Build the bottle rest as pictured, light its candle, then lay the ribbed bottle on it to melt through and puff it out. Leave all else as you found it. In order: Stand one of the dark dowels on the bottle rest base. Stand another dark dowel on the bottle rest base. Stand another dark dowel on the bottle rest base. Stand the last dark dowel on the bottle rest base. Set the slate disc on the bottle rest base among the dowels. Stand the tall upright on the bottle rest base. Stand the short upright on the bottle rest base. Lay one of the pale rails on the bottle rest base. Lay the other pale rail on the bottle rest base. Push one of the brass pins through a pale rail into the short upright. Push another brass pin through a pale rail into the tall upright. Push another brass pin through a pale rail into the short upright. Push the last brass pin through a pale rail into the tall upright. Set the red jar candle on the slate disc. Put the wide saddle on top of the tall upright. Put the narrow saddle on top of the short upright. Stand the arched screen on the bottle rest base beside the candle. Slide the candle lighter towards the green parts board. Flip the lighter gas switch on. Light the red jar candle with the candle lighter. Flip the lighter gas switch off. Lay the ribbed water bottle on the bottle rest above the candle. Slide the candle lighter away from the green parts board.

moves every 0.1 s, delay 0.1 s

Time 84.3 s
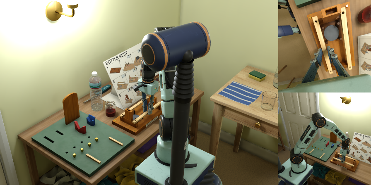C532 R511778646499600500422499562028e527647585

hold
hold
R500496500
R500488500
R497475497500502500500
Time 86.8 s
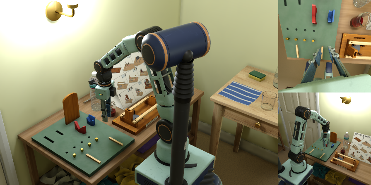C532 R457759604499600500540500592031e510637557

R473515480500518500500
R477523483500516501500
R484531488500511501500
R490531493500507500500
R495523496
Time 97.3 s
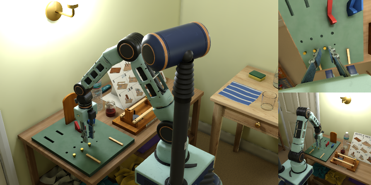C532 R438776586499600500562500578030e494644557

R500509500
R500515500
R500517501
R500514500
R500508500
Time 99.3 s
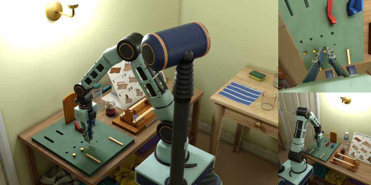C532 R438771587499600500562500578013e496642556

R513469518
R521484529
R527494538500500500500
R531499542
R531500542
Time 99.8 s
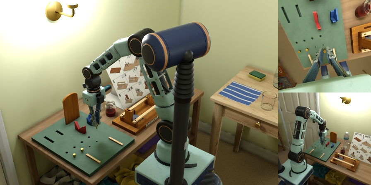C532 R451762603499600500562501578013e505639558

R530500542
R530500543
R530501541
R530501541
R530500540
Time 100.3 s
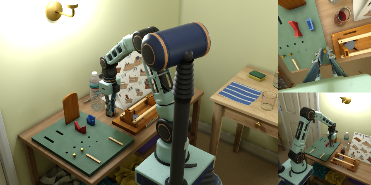C532 R468762627499600500562501578013e509641568

R526501536
R520504528
R513508518
R506511508
R502511502
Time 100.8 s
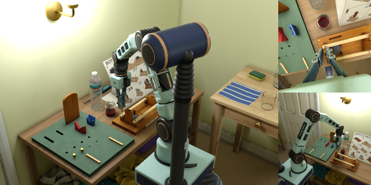C532 R477766640499600500562501578013e510645576

R500507500
hold
hold
hold
R499505500
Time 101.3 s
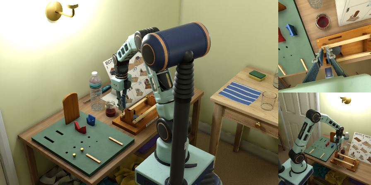C532 R477767640499600500562500578013e509645576

R498510500
R499513500
R500513500
R500513500
R500511500
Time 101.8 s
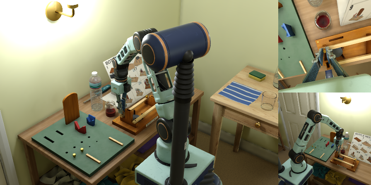C532 R477774640499600500562500578013e508648579

R500506500
hold
hold
R500502500500500500513
hold
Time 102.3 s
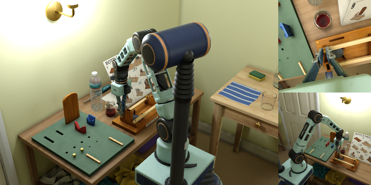C532 R477775640499600501562500578015e507648580

hold
hold
R500495500
R500488500
R499478499
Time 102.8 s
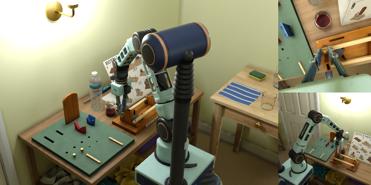C532 R477773640499600501562500578026e508647579

R497469496
R491471488500500500504
R483482477
R476493466
R471498460
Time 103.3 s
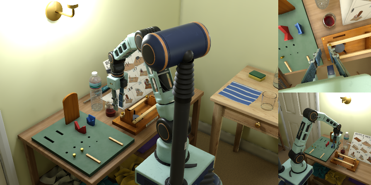C532 R470761630499600501562500578030e509642569

R469500458
R468501457
R468500457
R469500457
R469500457
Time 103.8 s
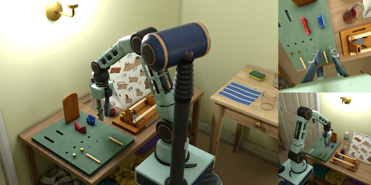C532 R452762606499600501562500578030e506639559

R468500457
R469500458
R468500457
R471503461
R476509467
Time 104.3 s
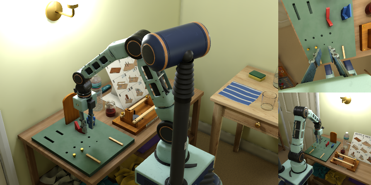C532 R435762583499600501562500578030e500640552

R484518478
R491529489
R497530496
R500521500
R501511500
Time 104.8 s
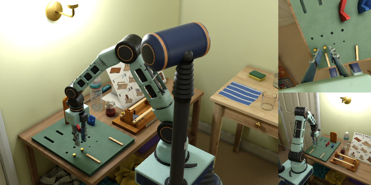C532 R430774576499600500562500578030e491644553

R501505500
R500501500
hold
hold
R500504501
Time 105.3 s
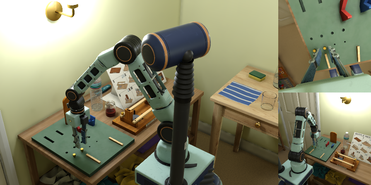C532 R430776576499600500562501578030e490645554

R499509501
R500515500
R500517500
R500514500
R500508500
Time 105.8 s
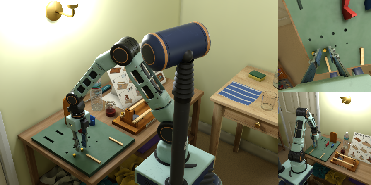C532 R430783577499600500562501578030e486648556

R500503500
R500501500
R500500500500500500470
hold
R500500500
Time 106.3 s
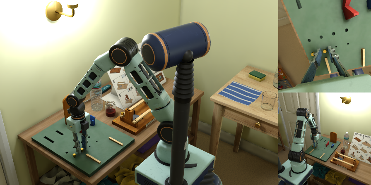C532 R430784577499600500562501578018e486648556

hold
hold
hold
R500499500
R500492500
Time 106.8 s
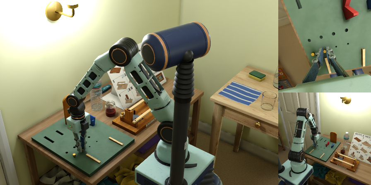C532 R430784577499600500562501578013e486648556

R500483500
R504469502
R510459505
R522461512
R533470518
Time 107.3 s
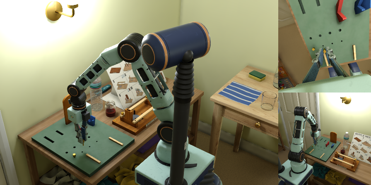C532 R435767579498600501562501578013e498640552

R541484522
R545494524
R546499525
R546500525
R546500526500500499500
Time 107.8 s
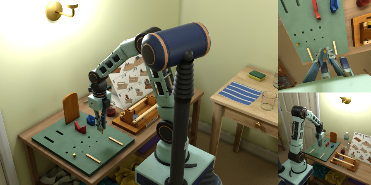C532 R459762592498600500562501578013e513635551

R546500527
R545500529
R542500530
R541500532
R540500534
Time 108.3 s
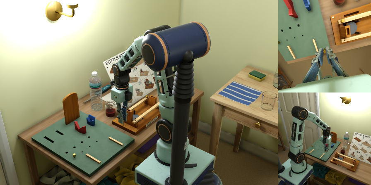C532 R484762609499600500562501578013e520634553

R537500537
R535500539
R534501541
R531500541
R530500543
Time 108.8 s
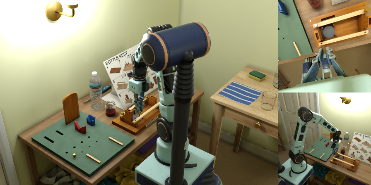C532 R503762630499600500562501578013e521637564

R528500544
R528500545
R528500545
R527501544
R526501543
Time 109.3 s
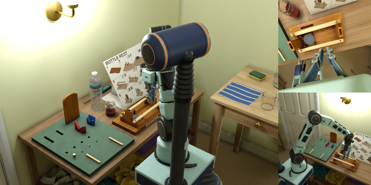C532 R519763655499600500562501578013e523645581

R522504536
R517508528
R509511516
R503512506
R500507501
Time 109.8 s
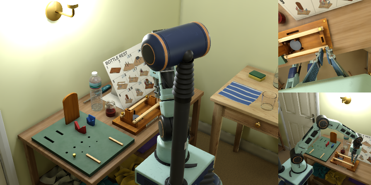C532 R527767668499600500562500578013e525653592

R500502500
hold
hold
R501504500
R501509500
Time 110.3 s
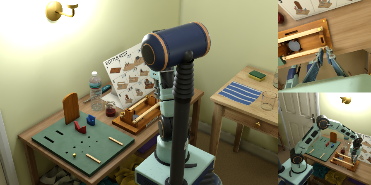C532 R527768668500600501562500578013e525653592

R501513500
R500513500
R500513500
R500510500
R500506500
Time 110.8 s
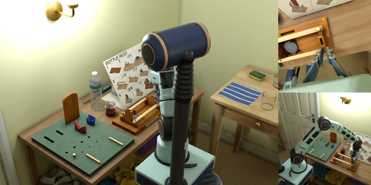C532 R527775668499600500562500578013e525655595

hold
hold
R500501500500500500513
hold
R500501500
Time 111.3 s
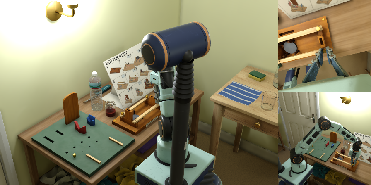C532 R527775668500600501562500578024e525656595

hold
R500496500
R500488500
R497476497
R492465492
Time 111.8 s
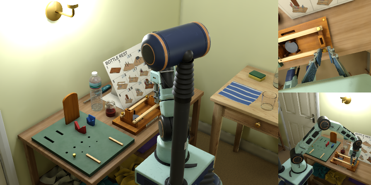C532 R527770667499600501562500578026e525653592

R483466483500500500504
R473476474
R466488467
R463496464499500500500
R462500463
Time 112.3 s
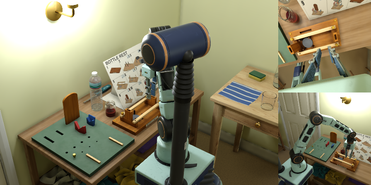C532 R512759653499600501562499578030e521643577

R462500463
R461500462
R462500463
R462500464
R462500464
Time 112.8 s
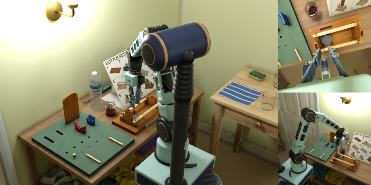C532 R490759632500600501562500578030e517638565

R462500463
R462500462
R462500463
R462500464
R463500464
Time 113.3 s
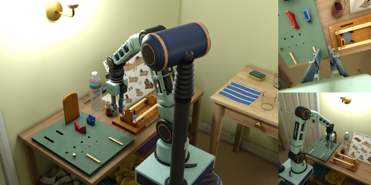C532 R469759612500600501562500578030e514636556

R462499463
R462499464
R462500464
R462501464
R462501463
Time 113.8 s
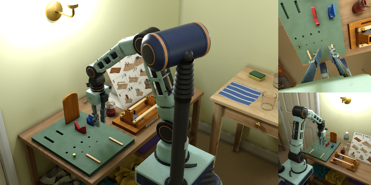C532 R448759591499600501562500578030e507637552

R462500464
R462500463
R463507464
R466517468
R473526475
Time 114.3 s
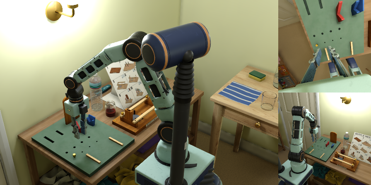C532 R427762571500600500562500578030e495641549

R483533484
R492530492
R497522497
R500511500
R501504501
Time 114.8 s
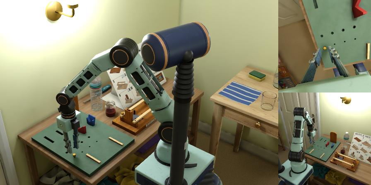C532 R422775566499600500562501578030e486647550

hold
R500500500
hold
R500502500
R500506500
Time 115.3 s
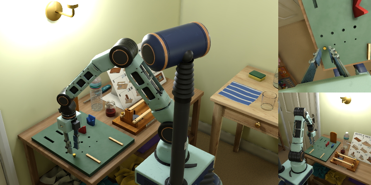C532 R423776567499600500562501578030e486647550

R500512500
R500517500
R499516500
R500511500
R500506500
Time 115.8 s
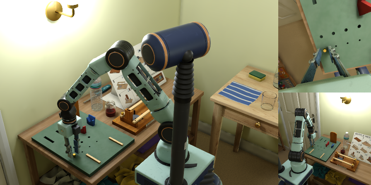C532 R422783567499600500562501578030e482650552

hold
hold
R500500500500500500470
hold
hold
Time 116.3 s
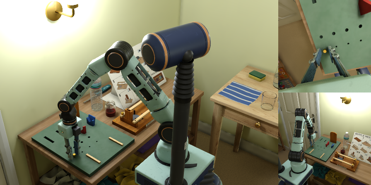C532 R422784567499600500562501578022e482650552

hold
hold
hold
R500498500
R500491500
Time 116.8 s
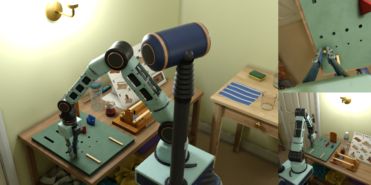C532 R422784567499600500562501578013e482650552

R500481500
R500466500
R501456500
R503457502
R507465506
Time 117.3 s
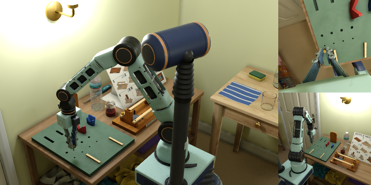C532 R423765567498600500562501578013e492643548

R518480515
R530492524
R538498531
R541500534
R542500535
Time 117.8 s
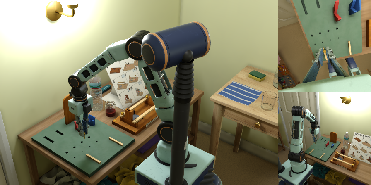C532 R439760580498600500562501578013e504637550

R542500535
R542500534
R541500534
R541500535
R541500535
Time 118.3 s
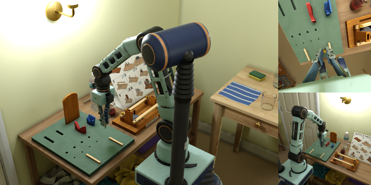C532 R463760600499600500562501578013e513635552

R542500534
R541500534
R541500535501500499500
R540500534
R535500529
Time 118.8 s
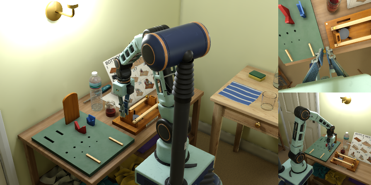C532 R486760619499600500562500578013e518635558

R528502523
R518509515
R508515507
R503517502
R501514500
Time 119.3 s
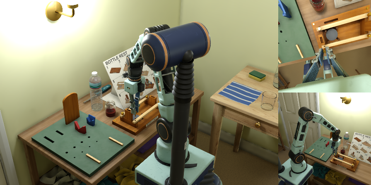C532 R495765626500600500562500578013e518637564

R500508500
hold
hold
hold
R499504500
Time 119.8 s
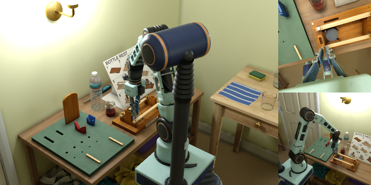C532 R495767626500600501562500578013e517638565

R498510500
R498514500
R499514499
R500512499
R501510500
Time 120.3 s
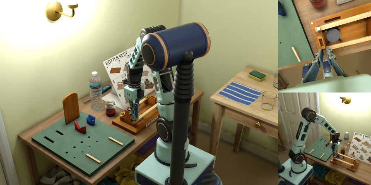C532 R494774626500600501562500578013e515640569

R500506500
R500502500
hold
hold
R500501500500500500513
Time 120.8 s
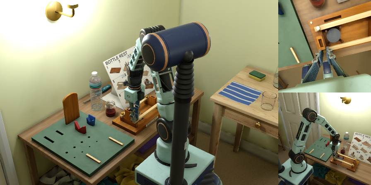C532 R494775626500600501562500578013e514641570

hold
hold
hold
hold
hold
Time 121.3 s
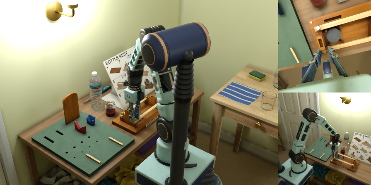C532 R494776626500600501562500578026e514641570

R500495501
R500487501
R499477500500499500500
R498468501500497500500
R497471504500492500540
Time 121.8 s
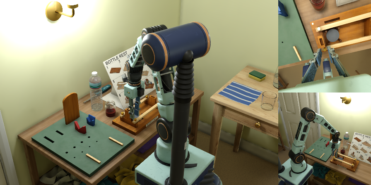C532 R494766626499600501560500580026e517638564

R494482507500486500540
R491493508500482500540
R491498509500481500540
R492500509500481500538
R492501509500481500500
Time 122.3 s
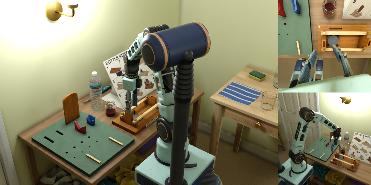C532 R490761631499600501532499595078e518638565

R491500509500482500500
R491500509500482500500
R491500509500481500500
R491500509500481500500
R492500509500482500500
